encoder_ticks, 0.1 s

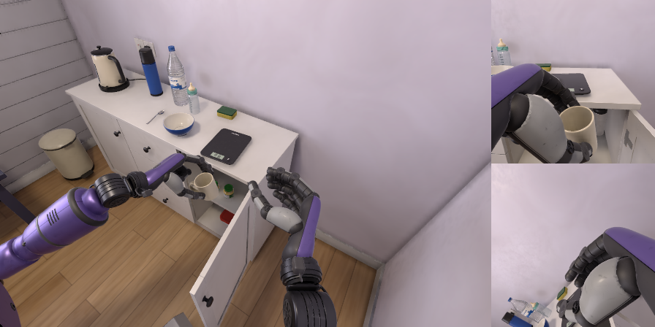R joints 20 12 -33 118 32 -33 81, 692 113 597, 8 100 0, 100 -8 0, 45, tips 27 45 217, 36 115 219, 7 117 219, -22 118 213, -48 123 191. L joints -15 23 3 135 4 -49 62, 656 403 366, 57 -38 -73, -77 -55 -31, 73, tips 27 -32 218, 41 -134 219, 11 -129 219, -18 -75 98, -39 -73 89. Torso joints 416. Camera 334 -175 1121, 49 51 -70, 73 -69 2
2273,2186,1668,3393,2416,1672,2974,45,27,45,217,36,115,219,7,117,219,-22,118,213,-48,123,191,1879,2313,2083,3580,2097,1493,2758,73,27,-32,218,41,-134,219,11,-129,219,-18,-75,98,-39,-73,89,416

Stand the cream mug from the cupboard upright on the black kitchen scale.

2273,2186,1668,3393,2416,1671,2974,40,27,46,217,36,116,219,7,116,219,-22,118,213,-48,122,191,1931,2384,2109,3615,2194,1402,2755,59,29,-58,214,40,-124,218,11,-116,216,-18,-75,98,-38,-73,90,416
